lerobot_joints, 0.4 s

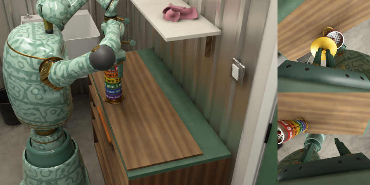R joints 145 46 -109 126 154 -102 90, 367 -178 286, 1 0 -100, 26 -96 1, 71. L joints 136 22 -96 106 159 -108 72, 397 50 321, -1 0 -100, -70 -72 1, 15. Torso joints 267. Base. Camera 76 -1545 1076, 23 80 -55, 96 -28 0
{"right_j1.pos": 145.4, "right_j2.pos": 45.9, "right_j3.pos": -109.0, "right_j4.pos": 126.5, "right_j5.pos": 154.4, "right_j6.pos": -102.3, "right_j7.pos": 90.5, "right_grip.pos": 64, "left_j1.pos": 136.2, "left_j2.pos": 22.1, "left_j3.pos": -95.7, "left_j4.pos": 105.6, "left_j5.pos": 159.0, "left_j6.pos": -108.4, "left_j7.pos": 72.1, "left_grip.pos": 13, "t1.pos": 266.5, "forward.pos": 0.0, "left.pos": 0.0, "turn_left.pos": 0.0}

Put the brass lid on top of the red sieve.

{"right_j1.pos": 145.4, "right_j2.pos": 45.9, "right_j3.pos": -109.0, "right_j4.pos": 126.5, "right_j5.pos": 154.3, "right_j6.pos": -102.3, "right_j7.pos": 90.4, "right_grip.pos": 64, "left_j1.pos": 134.0, "left_j2.pos": 14.3, "left_j3.pos": -95.6, "left_j4.pos": 100.1, "left_j5.pos": 155.9, "left_j6.pos": -105.5, "left_j7.pos": 72.6, "left_grip.pos": 0, "t1.pos": 266.5, "forward.pos": 0.0, "left.pos": -0.1, "turn_left.pos": 0.0}
